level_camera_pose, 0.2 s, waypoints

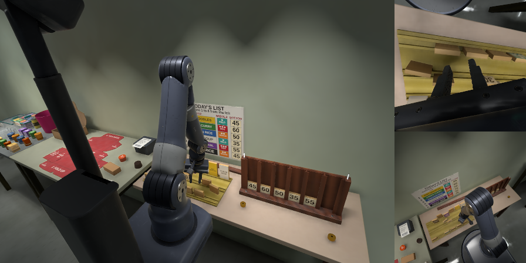R -83 674 780, -16 98 10, -99 -17 2, 32. Base. Camera 764, -5 46 89, 99 11 0
R479669445484598510401483502032 B500500500

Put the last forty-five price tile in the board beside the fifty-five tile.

R467668452486599509402488483032
